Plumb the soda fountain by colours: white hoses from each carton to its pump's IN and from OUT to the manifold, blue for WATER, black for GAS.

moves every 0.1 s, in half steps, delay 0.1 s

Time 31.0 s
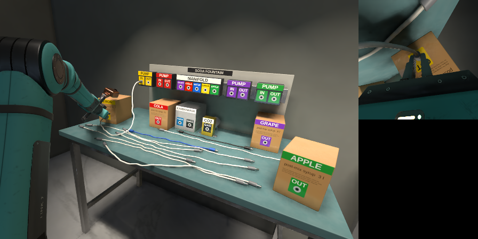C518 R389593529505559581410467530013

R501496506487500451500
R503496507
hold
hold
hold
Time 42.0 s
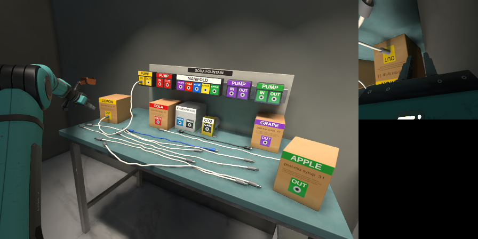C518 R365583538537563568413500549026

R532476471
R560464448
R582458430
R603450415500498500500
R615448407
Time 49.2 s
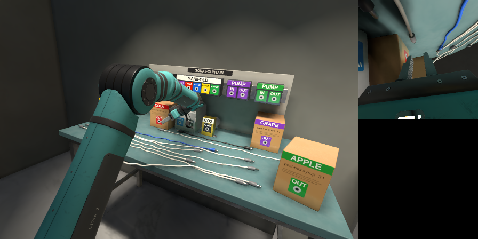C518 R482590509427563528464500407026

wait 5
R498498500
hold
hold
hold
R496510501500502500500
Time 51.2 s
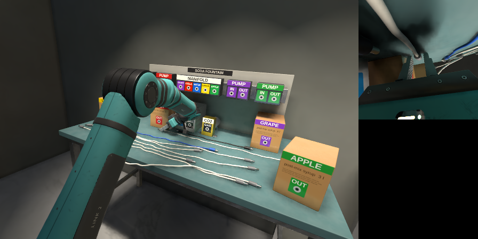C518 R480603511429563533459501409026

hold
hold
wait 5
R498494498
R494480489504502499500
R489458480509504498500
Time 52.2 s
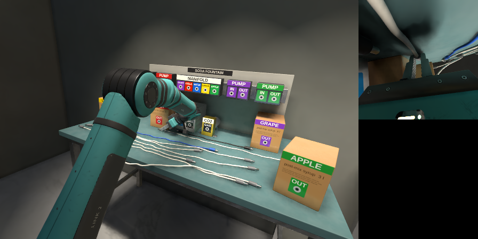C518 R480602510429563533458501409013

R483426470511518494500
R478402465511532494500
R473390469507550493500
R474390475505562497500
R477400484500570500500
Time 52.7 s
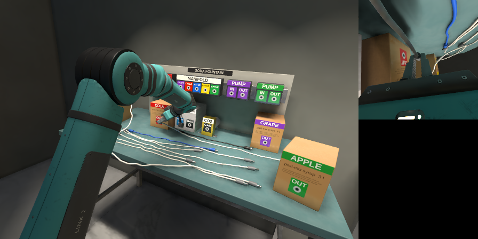C518 R476586505440563549442508419013

R478410488500574502500
R477422492498574502500
R479432492500574502500
R479444494500572502500
R481456494499568504500
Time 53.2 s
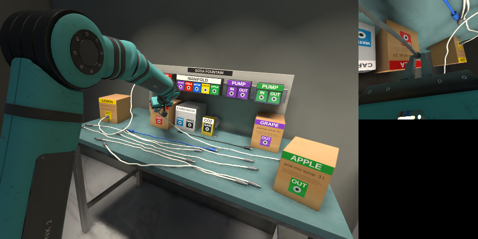C518 R471568503475563574407505464013

R480466496500562502500
R482476497500554502500
R484484499502548502500
R486488497502544502500
R488498500502540502500
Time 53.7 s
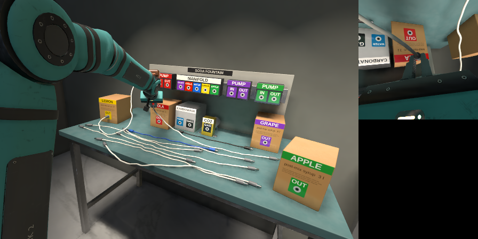C518 R468564502502563578400503500013

R489504502500538502500
R491508502500538502500
R493518505502538502500
R496546511502540502500
R499576518502542502500
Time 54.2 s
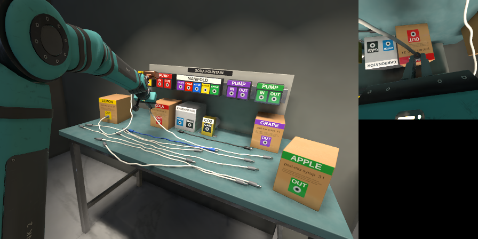C518 R465567503524563574405501530013

R504600525502536502500
R507612526502524500500
R510602522502512500500
R509584516
R506550509500502500500
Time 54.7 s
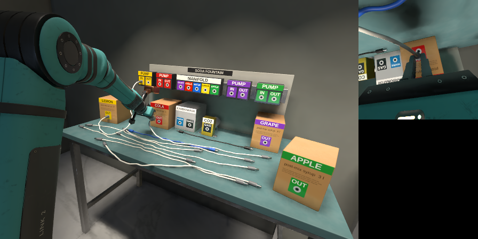C518 R467587509535562570411500545013

R504524503
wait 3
R500498498
hold
R503498496
hold
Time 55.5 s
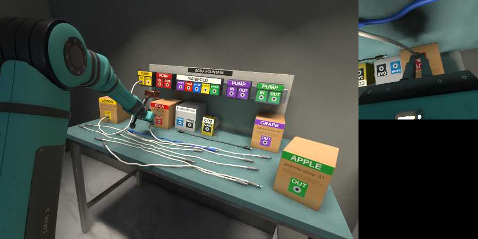C518 R467592509536563569411500546013

hold
hold
R506500509
R513502519
R517504530
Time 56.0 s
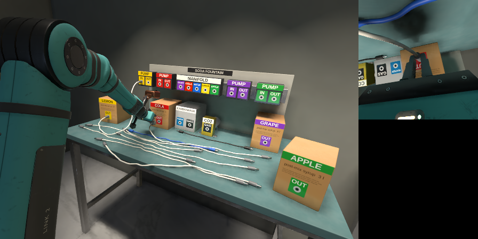C518 R468593511536563569411500546013

R519502530
R515498527
R514496521
R512496521
R513498519502500498500
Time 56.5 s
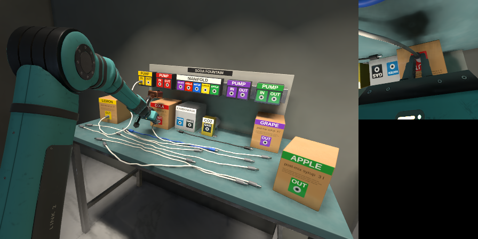C518 R471593516536563569411500546013

R509498516
R506498511
hold
R503498505
hold
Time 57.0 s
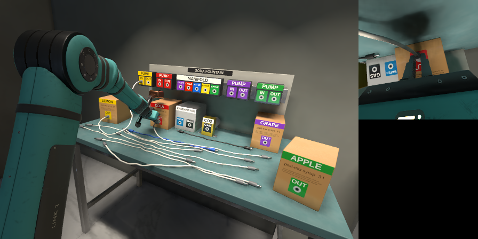C518 R472593519536562569411500546013

hold
R499496494
R498496491500500502500
R507496507
R517498528498500498500
R519498532493502482500
R517498530486500465500
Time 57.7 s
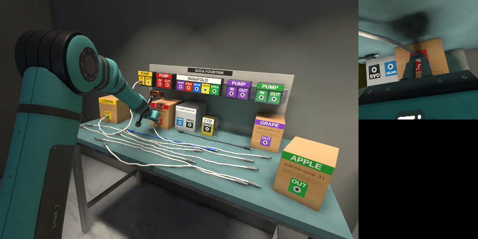C518 R473593519536563569411500546013

R511498520480500452500
R507498516479500449500
R506496513484500463500
hold
R505496505499498492500
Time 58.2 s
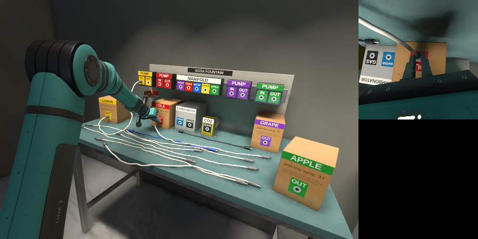C518 R474593522554560560416531545013

R506496503
hold
hold
R504496501502500498513
R501494496
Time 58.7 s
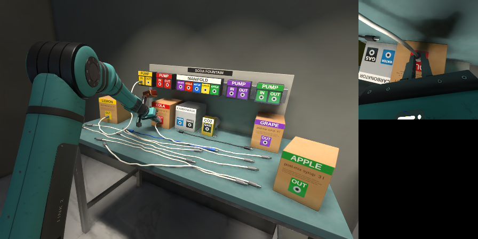C518 R474593523555559559417534544013

R493486484
R482472466502500500500
R468450453501506508500
R458434452501514516500
R454434475502528531500
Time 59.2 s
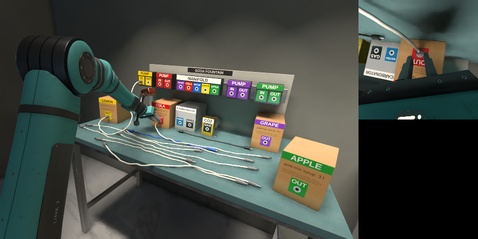C518 R471589518555559559417532545026

R457440500505538542500
R464452520506542546500
R467458524507540542500
R474464520508534534500
R481472513506526523500
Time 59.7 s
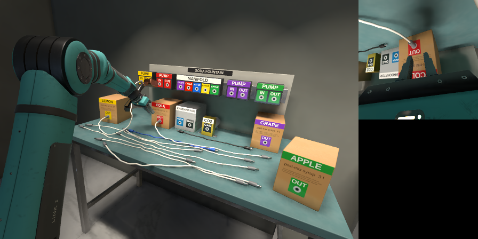C518 R462577519550573547428506569026

R491484506503516515500
hold
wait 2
R500496498
hold
R499494496502494500500
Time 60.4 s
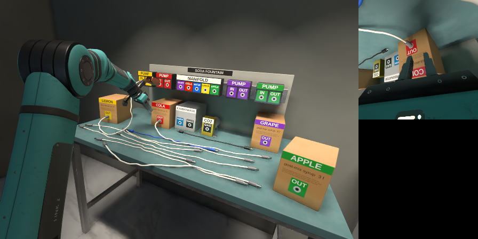C518 R461575521548576544432500574026

R496488491502486498500
R491482484502474498500
R486478477503460496500
R481478472505448497500
R478476467507438497500
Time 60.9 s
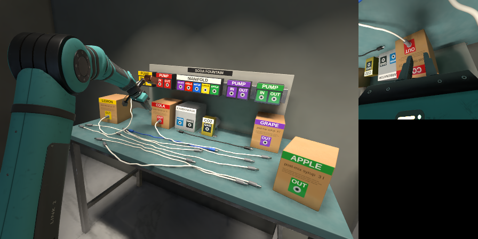C518 R458573518539574554419500558026

R476478465506432499500
R478480465506432499500
R477484469506434499500
R479490472506438499500
R480494474506440501500
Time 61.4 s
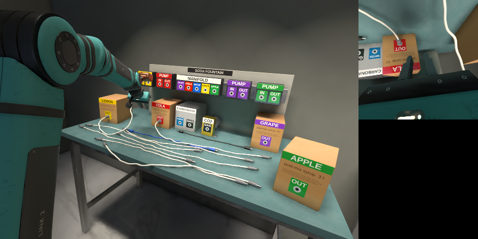C518 R453570511511571569401501515026

R480500474506442501500
R480504474506442503500
R478512474506440503500
R478516474506436503500
R474522473508432503500
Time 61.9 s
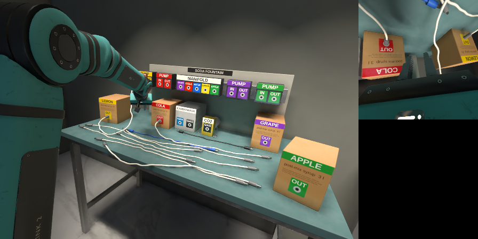C518 R449571507483569570403500477026

R474532473508428503500
R472540473507426505500
R472546475505426505500
R472548475505428507500
R476550477503434507500
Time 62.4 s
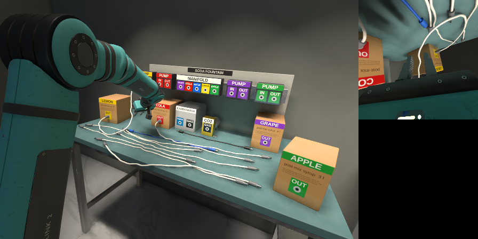C518 R444579502449565556426501432026

R481550480501442504500
R488550488499456504500
R494544491500468502500
R497526495
hold
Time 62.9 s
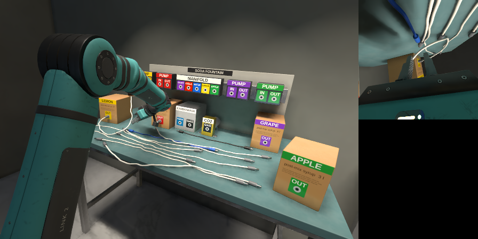C518 R441589499431563536454501411026

R498500498
hold
hold
hold
R492510501500498500494
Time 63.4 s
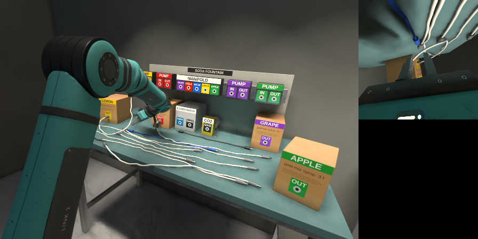C518 R440590499430563535455500410026

R483524505
R476544508
R474554509500498500500
R480554507
R487546504500498500500
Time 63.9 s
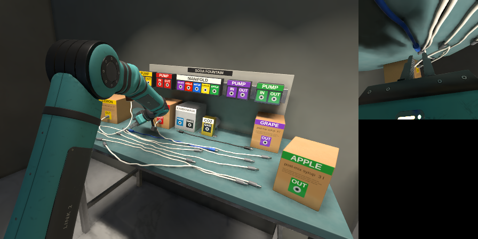C518 R437598500430563534457500410020

R494528499
hold
hold
hold
hold
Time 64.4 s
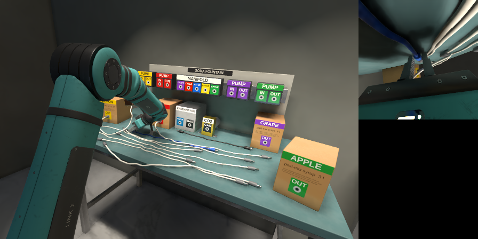C518 R436603501430563533457500410020

R500496498500500500480
hold
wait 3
R500498500
hold
hold
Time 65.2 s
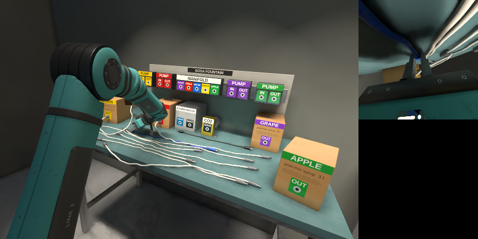C518 R436603501430563533457500410013

hold
R505480485
R508462469500502500500
R515442442500510500500
R519434418500520500500
